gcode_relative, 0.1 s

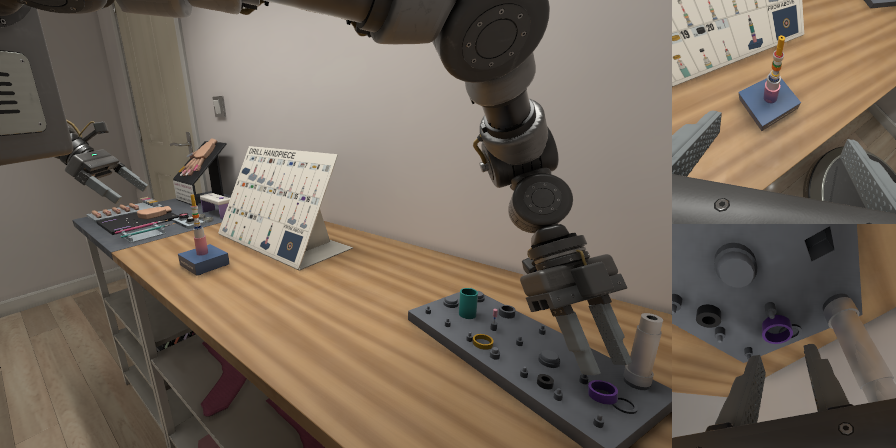R 224 -774 71, -50 -31 -81, 45 -89 6, 37. L 542 129 210, 13 -72 -68, -98 -18 0, 110. Camera -221 -543 390, 93 21 -31, 20 -98 -5

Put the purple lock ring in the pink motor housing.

T1 G91 G1 X0.4 Y0.8 Z-5.3
